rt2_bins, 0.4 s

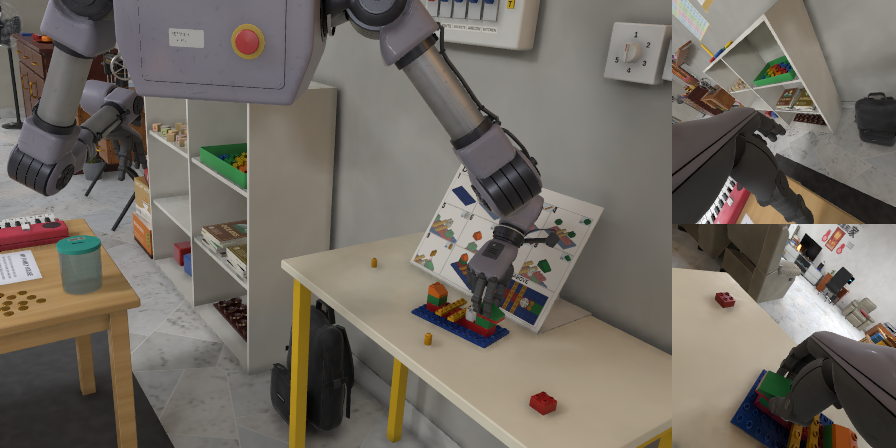R 202 -494 67, -1 1 -100, -79 61 1, 26, tips 15 26 124, 22 67 125, 5 66 125, -12 43 56, -28 40 51. L 487 386 219, 0 0 -100, -100 0 0, 96, tips 15 12 123, 26 -105 124, 5 -106 125, -16 -106 122, -40 -102 103. Base. Camera -952 -258 647, 94 8 -34, 10 -99 5

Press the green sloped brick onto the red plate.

0 128 128 131 128 128 128 177 127 118 129 128 134 129 128 134 129 128 128 128 128 128 128 128 128 128 128 128 128 0 128 128 128 128 128 128 128 128 128 128 128 128 128 128 128 128 128 128
